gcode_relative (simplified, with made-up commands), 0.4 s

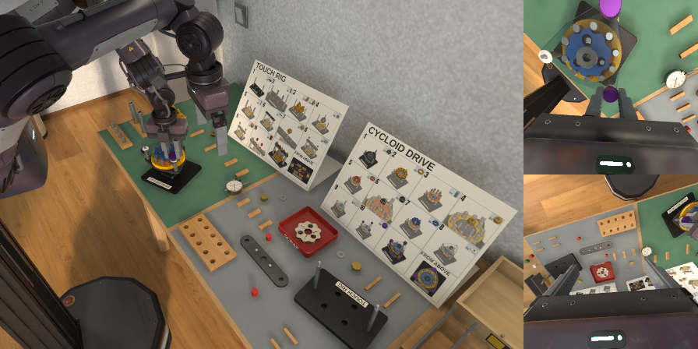R 485 -243 399, 0 0 -100, 0 100 0, 110. L 445 50 140, 0 0 -100, 85 -52 0, 24. Base. Camera 297 -854 869, 33 65 -68, 89 -45 0

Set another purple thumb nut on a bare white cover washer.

T1 G91 G1 X0.1 Y-0.1 Z-0.1
T2 G91 G1 X0.2 Y-1.1 Z-0.1 A0.0 B0.0 C-51.5 S0.0
